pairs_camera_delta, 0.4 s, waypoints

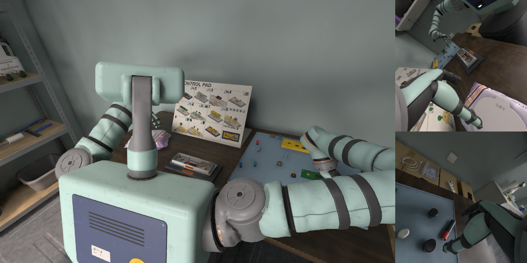R 424 218 619, 8 85 52, 36 46 -81, 47, tips 13 -1 105, 13 79 105, 5 37 62. L -240 -34 990, 9 85 51, -88 -17 45, 81, tips 13 10 103, 18 -89 104, 3 -90 105. Base. Camera 1342, -9 -85 -52

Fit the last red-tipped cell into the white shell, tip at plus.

R: position x=+4 y=+8 z=+3 rotation rx=-0.3 ry=+0.5 rz=-0.2 grip=+1 thumb thumb_x=+0 thumb_y=+0 thumb_z=+0 index index_x=+0 index_y=+0 index_z=+0 middle middle_x=+0 middle_y=+0 middle_z=-1 | L: position x=+0 y=+0 z=+1 | base forward=+0 left=+0 turn_left=+0.0
